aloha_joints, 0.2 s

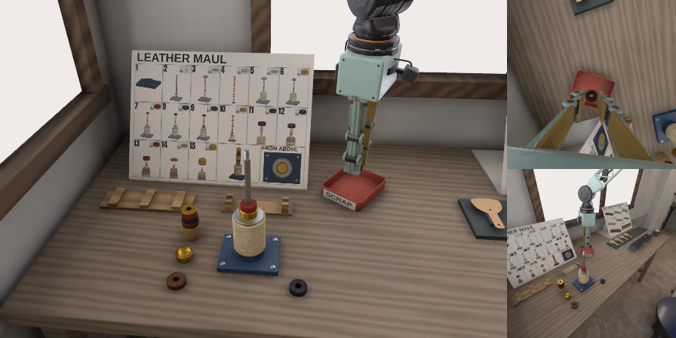R joints -30 63 71 0 46 -34, 870 483 85, 0 0 -100, -90 44 0, 28. Torso joints 228. Camera 113 623 562, 83 9 -56, 10 -100 -2
[-0.523, 1.092, 1.239, -0.006, 0.809, -0.593, 0.16, 0.228]

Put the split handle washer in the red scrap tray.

[-0.522, 1.101, 1.238, -0.005, 0.802, -0.595, 0.00, 0.228]
